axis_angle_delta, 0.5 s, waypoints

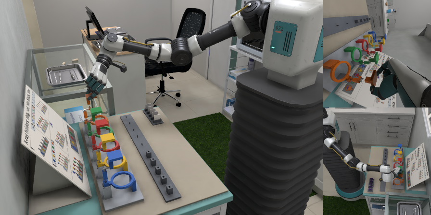R 636 -456 197, 70 -7 -71, 15 99 5, 20, tips 16 23 124, 16 70 125, 7 45 62, -10 43 56, -22 42 51. Base. Camera 916 563 686, -46 -75 -48, -85 53 -1

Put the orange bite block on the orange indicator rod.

position: -0.3 -0.1 -1.2; rotation: 0.83 -0.53 -0.20 2.6; gripper: 0.5; thumb: 0.1 1.5 -0.3; index: 0.1 -1.4 -0.3; middle: 0.0 -0.1 0.1; ring: 0.0 -0.1 0.0; little: 0.0 0.0 0.0
base: 0.0 0.0 0.0
